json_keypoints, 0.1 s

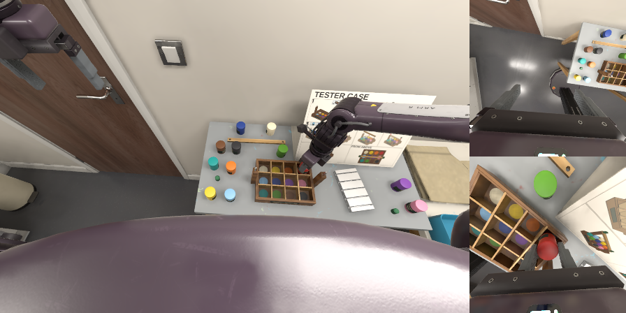R 423 -277 79, 0 0 -100, 66 -75 0, 40. L 421 333 473, 0 0 -100, 0 -100 0, 110. Base. Head 0 62. Camera 120 0 727, 47 0 -88, 0 -100 0
{"right": {"points": [424.0, -277.2, 198.7, 403.5, -254.7, 78.7, 443.5, -300.1, 78.6]}, "left": {"points": [421.1, 332.9, 592.5, 420.8, 267.8, 472.6, 420.8, 397.8, 472.5]}, "base": [0.0, 0.0, 0.000], "head": [0.000, 1.083]}

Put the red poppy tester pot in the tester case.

{"right": {"points": [423.9, -277.2, 179.9, 406.8, -258.3, 59.9, 440.5, -296.5, 59.9]}, "left": {"points": [421.2, 332.7, 592.5, 420.9, 267.6, 472.5, 420.9, 397.6, 472.5]}, "base": [-0.1, -0.1, 0.000], "head": [0.002, 1.081]}
